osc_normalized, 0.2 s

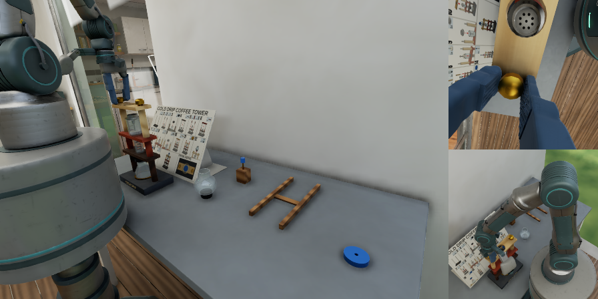R 341 135 334, 0 0 -100, -96 27 -1, 29. Base. Camera -196 -686 423, 79 51 -34, 52 -85 -7

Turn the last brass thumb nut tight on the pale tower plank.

[0.021, 0.033, 0.005, 0.008, 0.003, -0.692, 0.56, 0.000, 0.000, 0.000]
